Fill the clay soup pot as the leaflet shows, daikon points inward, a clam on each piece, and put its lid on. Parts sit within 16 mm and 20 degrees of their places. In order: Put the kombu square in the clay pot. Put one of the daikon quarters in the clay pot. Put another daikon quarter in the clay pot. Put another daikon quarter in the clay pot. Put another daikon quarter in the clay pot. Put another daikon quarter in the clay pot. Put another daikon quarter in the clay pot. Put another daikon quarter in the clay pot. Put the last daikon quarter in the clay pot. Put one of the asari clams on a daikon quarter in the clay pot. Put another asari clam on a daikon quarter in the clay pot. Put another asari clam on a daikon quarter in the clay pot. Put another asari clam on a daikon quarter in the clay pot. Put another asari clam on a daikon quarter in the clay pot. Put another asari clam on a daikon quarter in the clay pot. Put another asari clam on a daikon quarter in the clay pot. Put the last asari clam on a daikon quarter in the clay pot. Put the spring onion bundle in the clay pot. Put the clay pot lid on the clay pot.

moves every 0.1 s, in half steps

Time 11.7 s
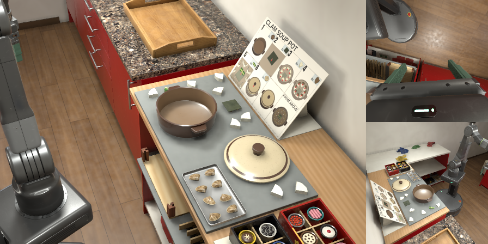C542 R356726591500600500431500572110e384643506

R501498498
B505499500
B517495500
R506500501 B532490500
B544487501
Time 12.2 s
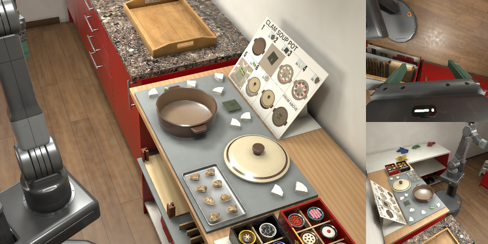C542 R365726596500600500431500572110e390643509

B548486501
B543488501
B530491500
B514496500
hold
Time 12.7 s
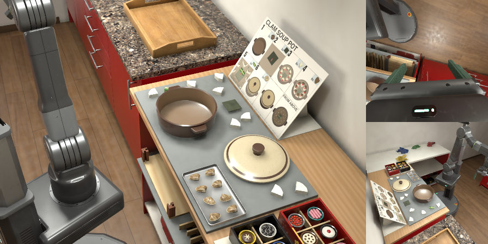C542 R381726604500600500431500572110e408643519

hold
hold
hold
hold
hold
hold
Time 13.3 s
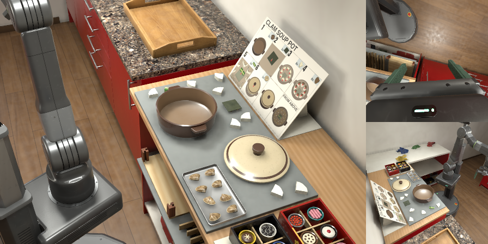C542 R380726604500600500431500572110e407643519

R537498485
R573498469502502501500
R601496458502504501500
R614498454500506500500
R620498452500508500500
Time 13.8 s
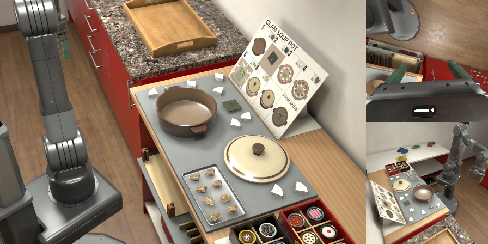C542 R399725596500600500433499574110e415641508

R621498453500508500500
R622498451499508497500
R622498451499510497500
R620498450498512499500
R622498451498512499500
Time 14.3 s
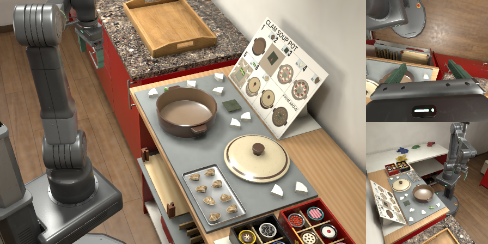C542 R431725583499600500440499580110e418641496

R621498453499510497500
R622500451499510497500
R622500451501512498500
R623500453501512498500
R623500453499512497500
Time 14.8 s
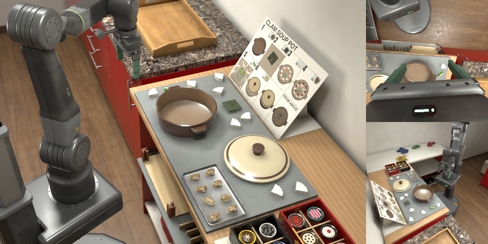C542 R464725571499600501448499586110e417641495

R624500452499512497500
R622500451499510497500
R622500451498508499500
R621502453498508499500
R618502455499508497500
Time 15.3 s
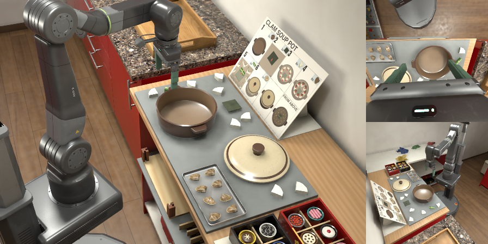C542 R496725558499600501456499590110e425641506

R603504459499506497500
R586506466499506497500
R561510476
R534514485
R514510494
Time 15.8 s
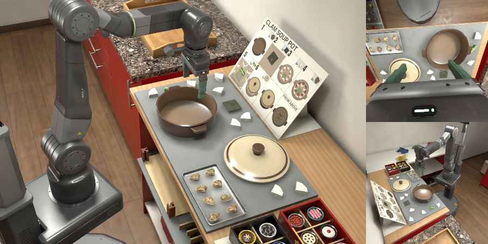C542 R516728551500600501460499592110e436643512

hold
hold
hold
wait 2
R496498498
hold
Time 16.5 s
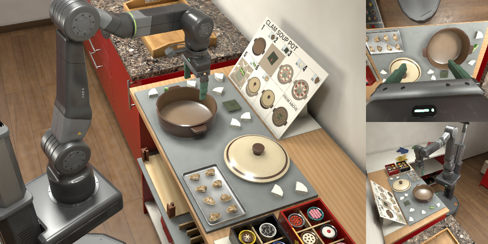C542 R517728550500600500460500592110e437643512

hold
hold
R517520524500500500464
R538542550
R557562570
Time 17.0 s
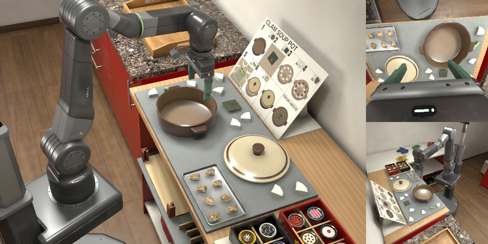C542 R522734557500600500460500592108e442645516

R565570576
R568574580
R567574582
R567574582
R566574579
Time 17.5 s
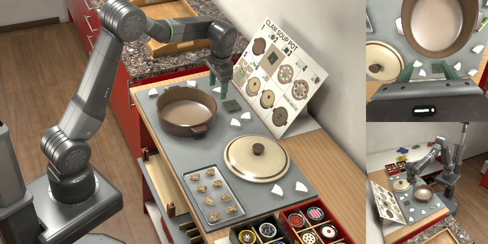C542 R541755580499600500460500592074e464658536

R564574578
R561572575
R553564564
R542556550
R525546530
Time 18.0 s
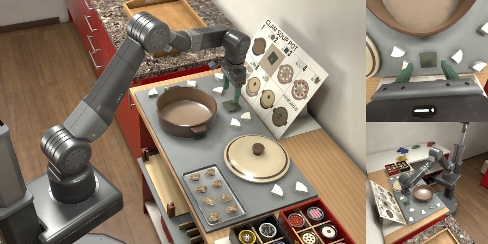C542 R555773597500600500460500592074e480678552

R510536512
R500518500
R498504499
hold
hold
R502520501500504500500
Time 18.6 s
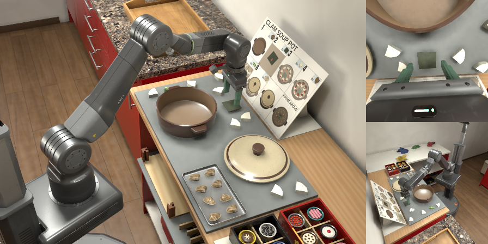C542 R555777598500600500460500592074e482681554

R505540503500506500500
R506544501
R503532499
R498516499
R496504498
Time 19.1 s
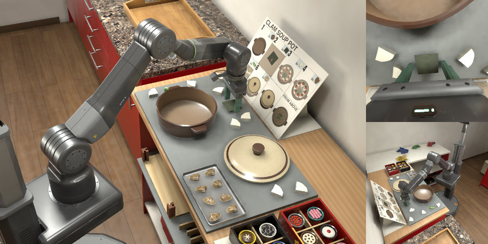C542 R556786598500600500463500593074e484686556

hold
R498498499500500500497
hold
hold
R498498499500500500496
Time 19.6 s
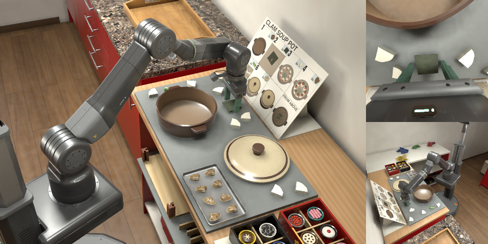C542 R556786598500600500463500593070e484686556

R498498499500500500497
hold
R498498499500500500497
hold
R498498499500500500497
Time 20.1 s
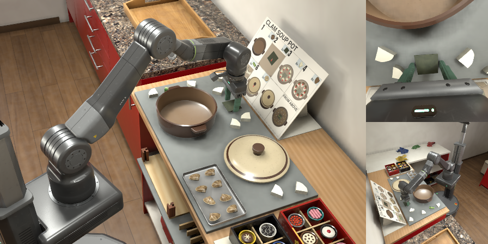C542 R556786598500600500463500593062e484686556

hold
R498498499500500500497
hold
R498498499500500500497
hold
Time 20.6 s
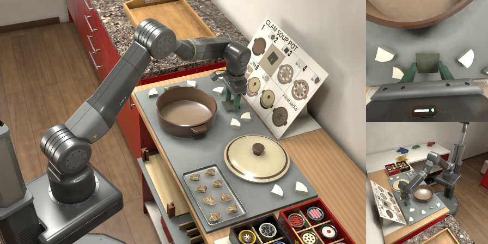C542 R556786598499600500462500593056e484686556

R498500499501500498497
hold
R499498497500500500497
hold
R500500500500500500497
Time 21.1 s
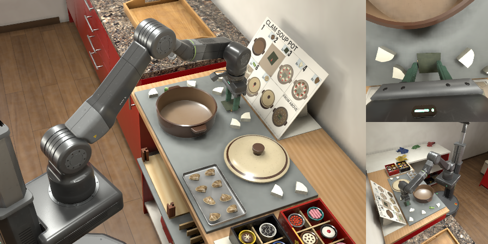C542 R556786598500600500462500593047e484686556

R498500499500500500524
hold
hold
hold
hold
hold
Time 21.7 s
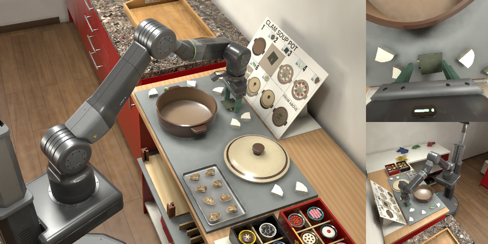C542 R556786598500600500463500593075e484686556

R498490499
R498474499
R498462499
R498462499
R498470499
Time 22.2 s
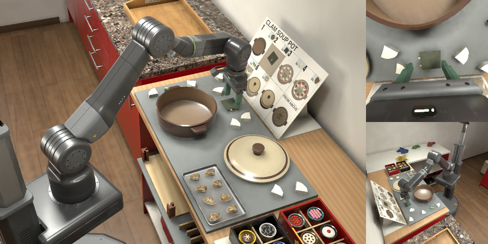C542 R556779598500600500462500593075e483683555

R498478499
R500488500
R500494500
R498498499
hold
hold
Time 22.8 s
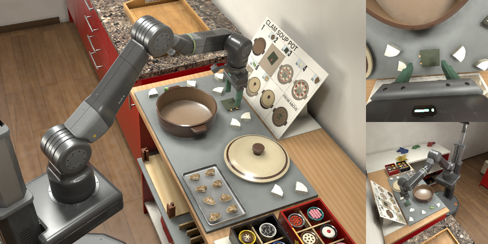C542 R556777598500600500463500593075e482682555

R492518507
R487536514
R489542513
R496534505
R499520497
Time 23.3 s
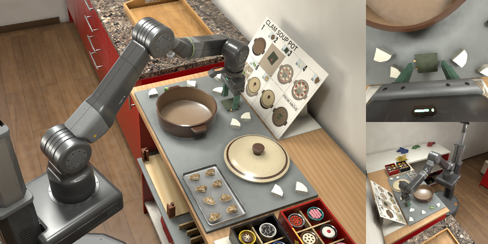C542 R555785600500600500463500593075e483685557

R499506497
hold
R498498499500500500497
R498498499500500500496
hold
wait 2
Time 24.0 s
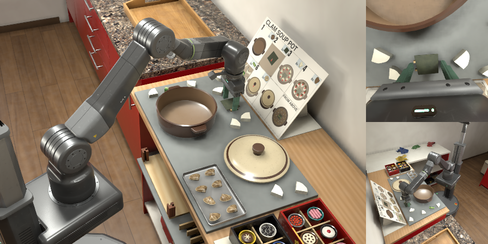C542 R555786600500600500463500593071e483686557

R498498499500500500497
hold
R498498499501500498497
hold
R498498499500500500497
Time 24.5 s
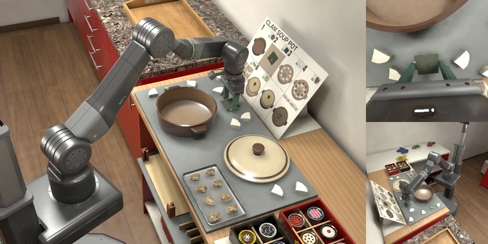C542 R555786600500600500463500593065e483685557

hold
R500498500500500500497
R499498497
R499500497500500500497
hold
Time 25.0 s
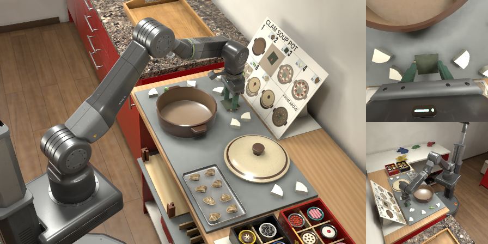C542 R555785600500600500463500593056e483686557

R498500499500500500497
hold
R498500499500500500497
hold
R498500499500500500497
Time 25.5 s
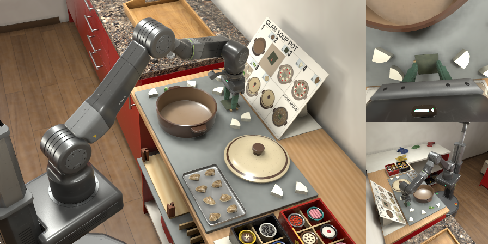C542 R555786600500600500463500593050e483686557

hold
R498500499500500500497
hold
R498500499500500500497
hold
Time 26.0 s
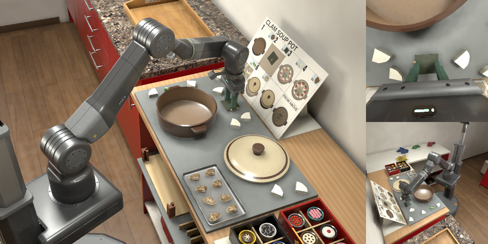C542 R555786600500600500463500593040e483686557

R498500499500500500497
hold
R498500499500500500497
hold
R498500499500500500497
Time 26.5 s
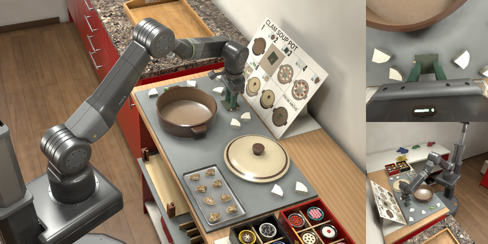C542 R555786600500600500463500593034e483686557

hold
R498500499500500500497
hold
R498500499500500500497
hold
